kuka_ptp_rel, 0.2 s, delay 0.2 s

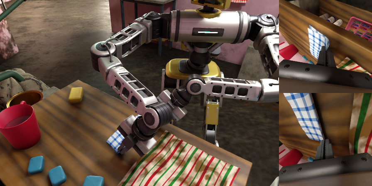R joints 85 32 -98 79 -110 105 -103, 499 -278 22, -9 -52 -85, 48 73 -49, 3. L joints 70 6 -90 100 -126 52 -107, 366 -188 23, 17 -64 -75, 49 71 -50, 3. Torso joints 329. Camera 888 -162 547, -79 -12 -60, -13 99 -2

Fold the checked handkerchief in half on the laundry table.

R: PTP_REL {A1 0.20, A2 -1.53, A3 -0.92, A4 -1.93, A5 0.40, A6 -0.29, A7 -0.01}
R: GRIP(23.6)
L: PTP_REL {A1 0.15, A2 0.77, A3 -0.14, A4 -0.03, A5 1.03, A6 -0.33, A7 -1.25}
L: GRIP(23.6)
SET_torso({t1 5.2})
